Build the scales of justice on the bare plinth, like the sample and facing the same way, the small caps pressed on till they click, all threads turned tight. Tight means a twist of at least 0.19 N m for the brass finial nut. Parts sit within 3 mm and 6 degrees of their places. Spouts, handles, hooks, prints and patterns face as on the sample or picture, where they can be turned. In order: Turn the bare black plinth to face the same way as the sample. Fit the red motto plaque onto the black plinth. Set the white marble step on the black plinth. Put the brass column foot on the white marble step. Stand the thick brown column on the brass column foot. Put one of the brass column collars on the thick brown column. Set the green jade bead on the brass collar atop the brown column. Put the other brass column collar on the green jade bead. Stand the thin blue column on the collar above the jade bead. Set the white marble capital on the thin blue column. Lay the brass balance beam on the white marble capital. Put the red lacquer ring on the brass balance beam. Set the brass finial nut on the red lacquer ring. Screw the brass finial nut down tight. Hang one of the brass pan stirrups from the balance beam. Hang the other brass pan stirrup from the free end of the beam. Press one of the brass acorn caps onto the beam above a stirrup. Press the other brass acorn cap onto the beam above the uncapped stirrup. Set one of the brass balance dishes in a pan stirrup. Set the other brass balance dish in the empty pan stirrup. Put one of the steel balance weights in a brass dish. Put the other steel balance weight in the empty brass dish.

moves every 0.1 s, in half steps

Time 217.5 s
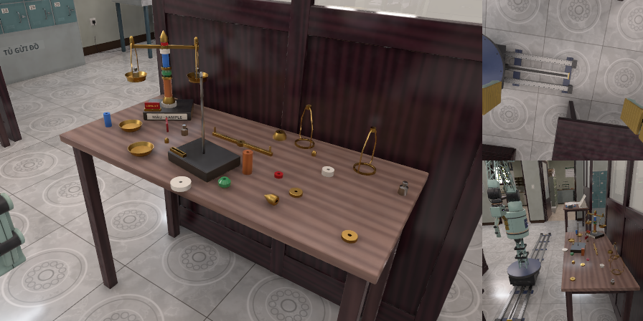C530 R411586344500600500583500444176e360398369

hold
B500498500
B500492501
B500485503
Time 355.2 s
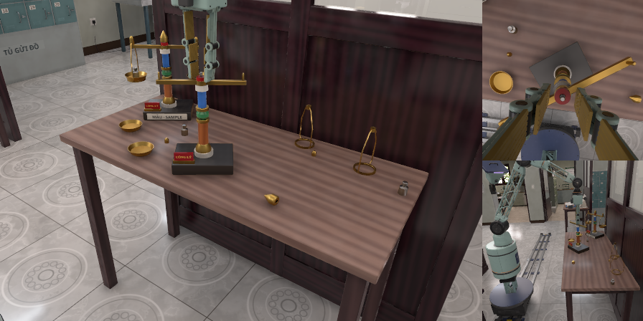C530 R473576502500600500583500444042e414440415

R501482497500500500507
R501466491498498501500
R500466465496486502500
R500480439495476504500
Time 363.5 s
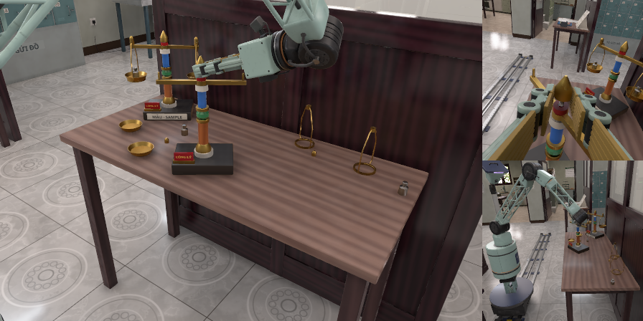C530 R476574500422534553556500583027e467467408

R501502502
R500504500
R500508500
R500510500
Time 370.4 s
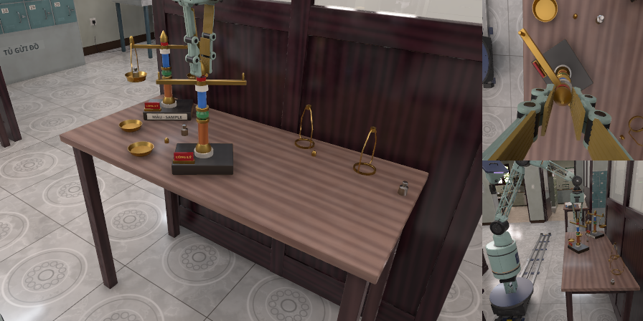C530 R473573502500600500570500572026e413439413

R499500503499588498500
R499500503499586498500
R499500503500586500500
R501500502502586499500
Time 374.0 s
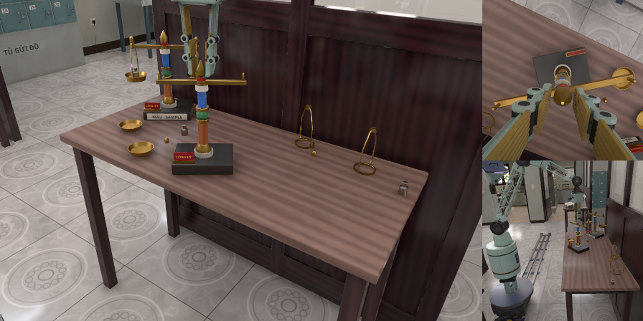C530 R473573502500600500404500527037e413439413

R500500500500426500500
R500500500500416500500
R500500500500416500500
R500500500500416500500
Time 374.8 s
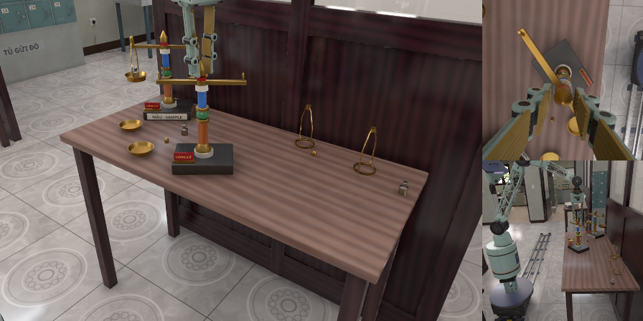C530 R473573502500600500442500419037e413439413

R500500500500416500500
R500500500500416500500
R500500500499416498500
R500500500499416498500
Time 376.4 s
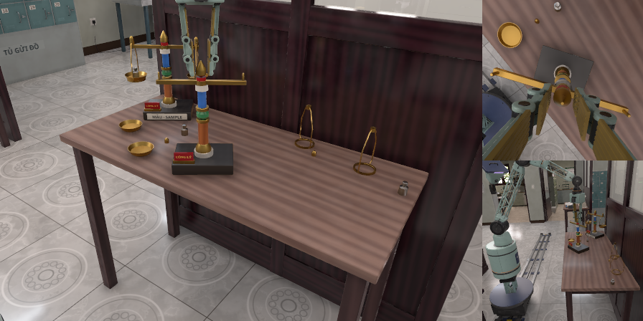C530 R473573502500600500596500526037e413439413

R500500500500418500500
R500500500500416500500
R500500500500416500500
R500500500500416500500
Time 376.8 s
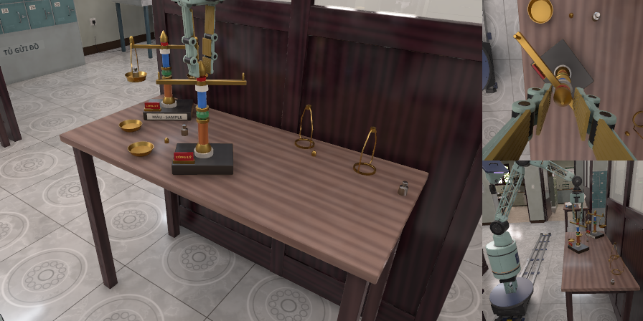C530 R473573502500600500564500577037e413439413

R500500500500416500500
R500500500500416500500
R500500500500416500500
R500500500500416500500
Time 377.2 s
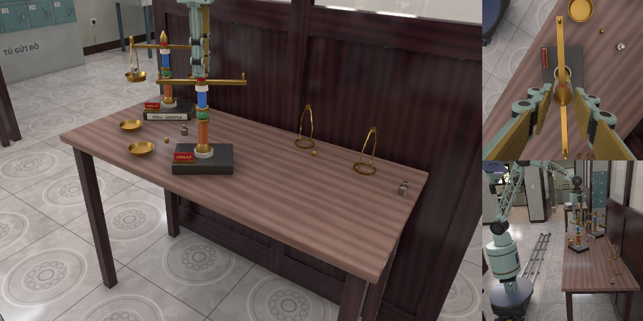C530 R473573502500600500508500600037e413439413

R500500500500416500500
R500500500500418500500
R500500500500418500500
R500500500500416500500
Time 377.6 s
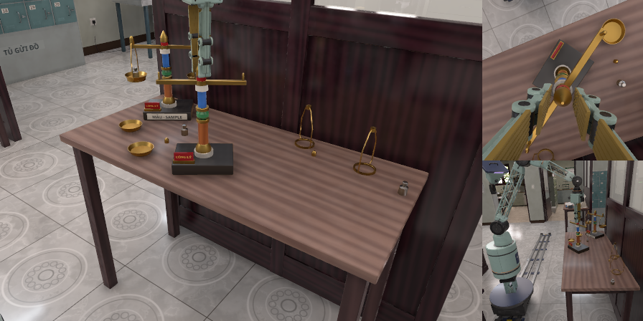C530 R473573502500600500449500586037e413439413

R500500500500434500500
R500500500500468500500
hold
R500500500
hold
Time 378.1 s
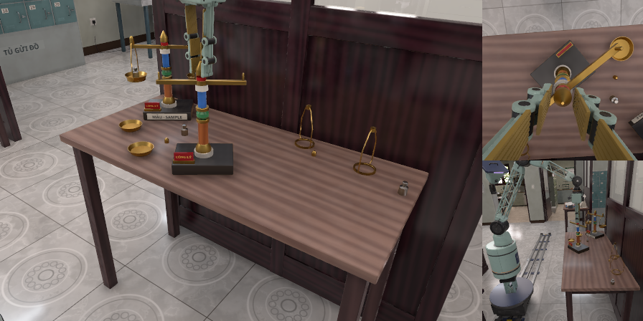C530 R473573502500600500431500573037e413439413

R500500500500500500485
R500500500
hold
hold
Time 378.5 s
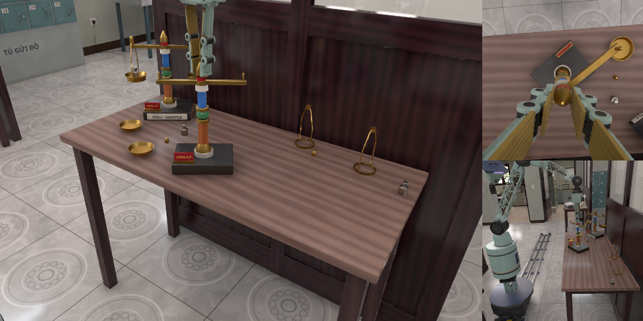C530 R473573502500600500431500573027e413439413

hold
R500500500500500500492
R500500500500518500500
R500500500500552500500
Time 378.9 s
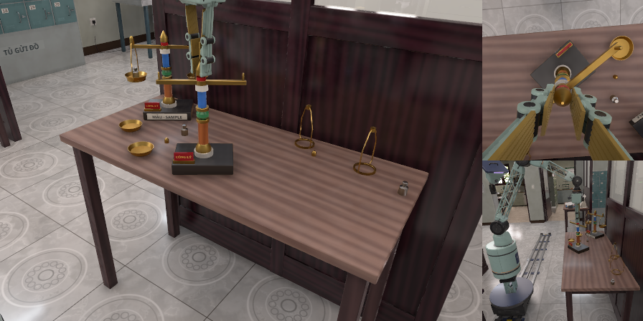C530 R473573502500600500434500576027e413439413

R500500500500576500500
R500502500502584499500
R500502500502584499500
R500502500500584500500
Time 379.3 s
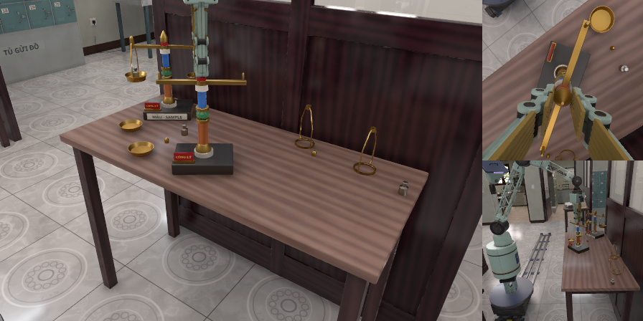C530 R473573502500600500479500598027e413439413

R500502500500582500500
R500502500500584500500
R500502500500584500500
R500502500500584500500
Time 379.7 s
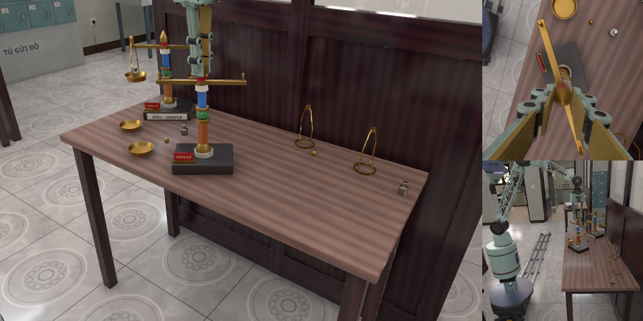C530 R473573502500600500546500589027e413439413

R500502500500584500500
R500502500500582500500
R500502500500584500500
R500502500500584500500
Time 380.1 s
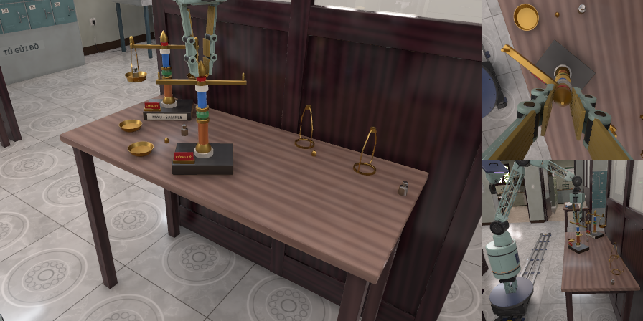C530 R473573502500600500589500546027e413439413

R500502500500584500500
R500502500500584500500
R501502502500584500500
R501502502500584500500
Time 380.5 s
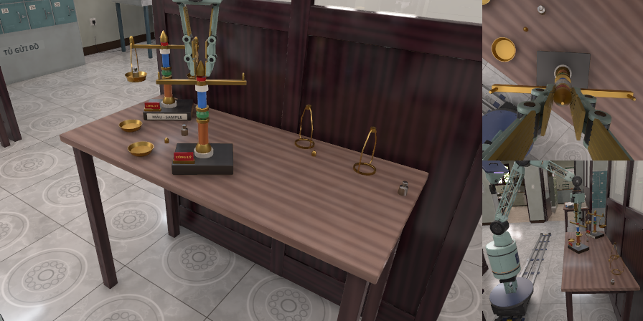C530 R473573502500600500599500486027e413439413

R501502502500584500500
R500502500499584498500
R500502500499584498500
R501502502500584500500
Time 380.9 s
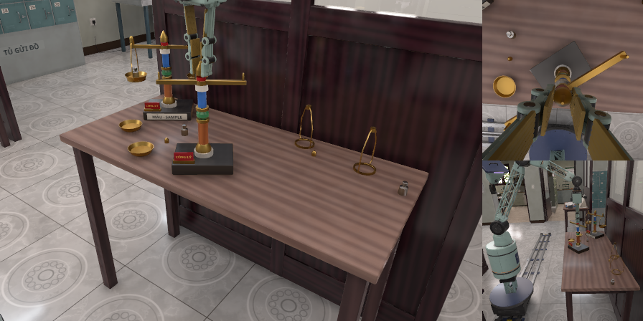C530 R473573502500600500573500432027e413439413

R501502502500582500500
R501502502499582498500
R500502500500584500500
R500502500500584500500
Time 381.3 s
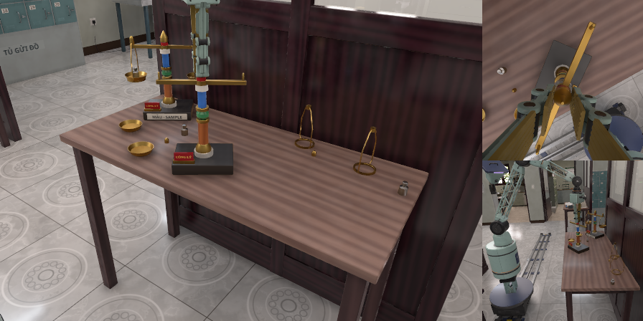C530 R473573502500600500521500402027e413439413

R501502502500584500500
R501502502500584500500
R500502500500584500500
R500502500500584500500
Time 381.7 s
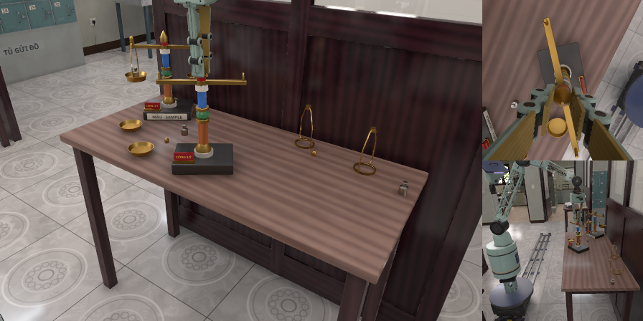C530 R473573502500600500461500408027e413439413

R500502500500584500500
R500502500500584500500
R500502500500584500500
R500502500500584500500
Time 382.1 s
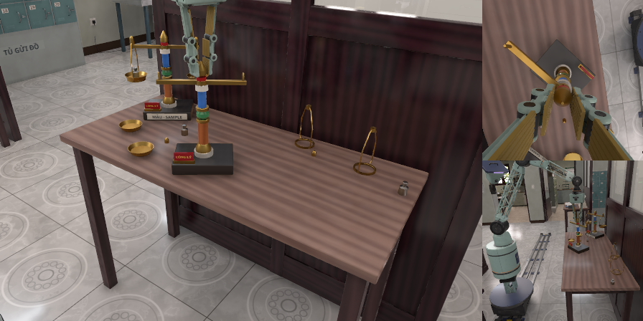C530 R473573502500600500415500448027e413439413

R500502500500584500500
R500502500500582500500
R500502500500582500500
R500502500500584500500
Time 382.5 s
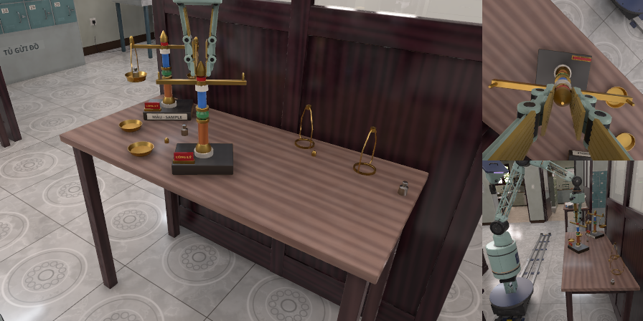C530 R473573502500600500400500498027e413439413

R500502500500566500500
R500502500500534500500
hold
hold
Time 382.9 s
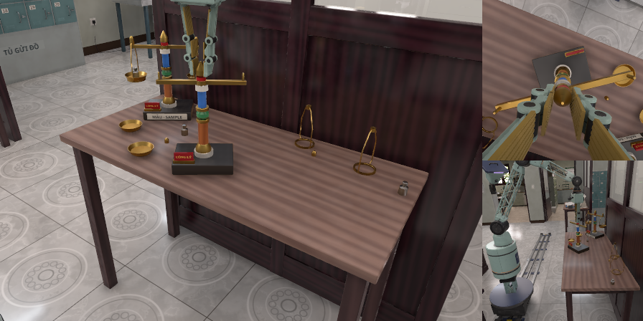C530 R473573502500600500407500536027e413439413

R500502500500498500510
R500502500500498500509
hold
hold
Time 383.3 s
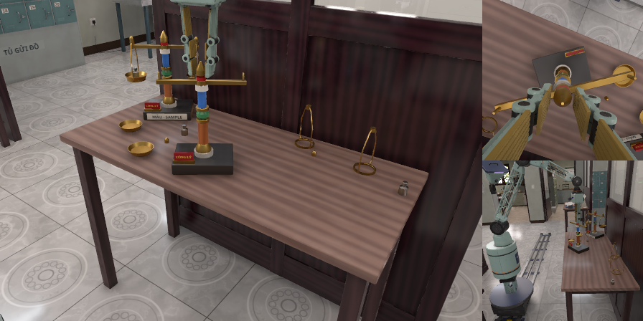C530 R473574502500600500407500536037e413439413

R500500500500494500500
R500500500500466500500
R500500500500434500500
R500500500500418500500
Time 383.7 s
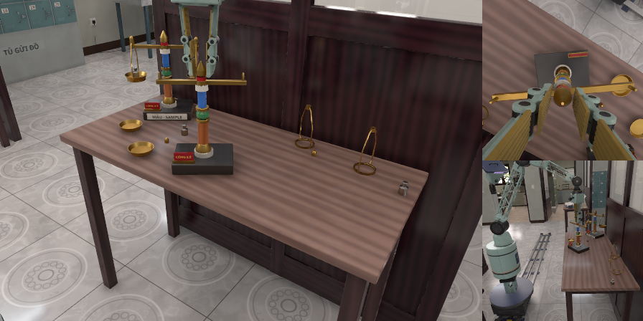C530 R473574502500600500401500513036e413439413

R500500500500416500500
R500500500500416500500
R500500500500416500500
R500500500498416501500
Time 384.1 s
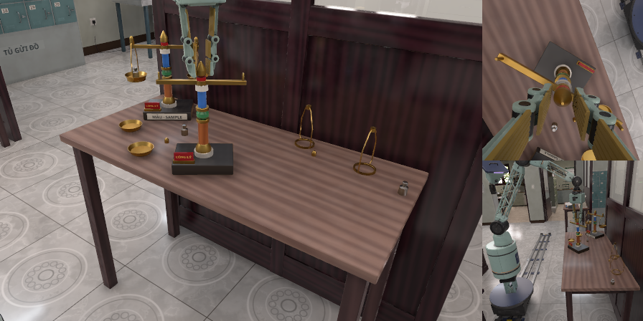C530 R473574502500600500412500453036e413439413

R500500500498416501500
R501500502500416500500
R500500500500416500500
R500500500500416500500
